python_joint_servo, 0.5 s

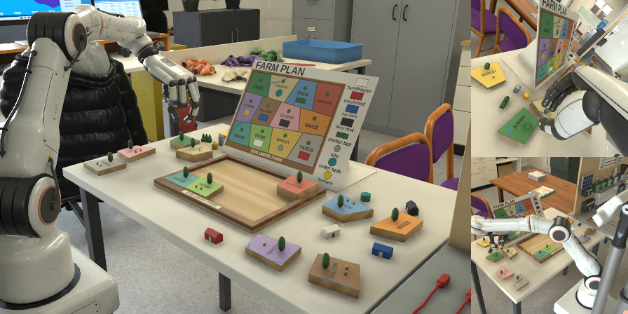R joints -36 31 68 -79 118 72, 633 229 910, 3 -8 -100, 28 -96 9, 23, tips 21 44 177, 34 88 178, 9 89 178, -14 57 94, -30 56 84. Torso joints 315. Base. Camera -195 -837 1284, 66 67 -35, 71 -70 -1
arm.servo_j([-0.630, 0.545, 1.190, -1.377, 2.054, 1.249])
arm.gripper.move(0.023)
arm.move_thumb(0.021, 0.044, 0.177)
arm.move_index(0.034, 0.088, 0.178)
arm.move_middle(0.009, 0.089, 0.178)
arm.move_ring(-0.014, 0.057, 0.094)
arm.move_little(-0.030, 0.056, 0.084)
torso.move(0.315)
base.move(0.000, 0.000, 0.000)

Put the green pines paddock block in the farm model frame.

arm.servo_j([-0.634, 0.759, 0.906, -1.522, 2.390, 1.180])
arm.move_thumb(0.022, 0.044, 0.177)
arm.move_middle(0.009, 0.090, 0.178)
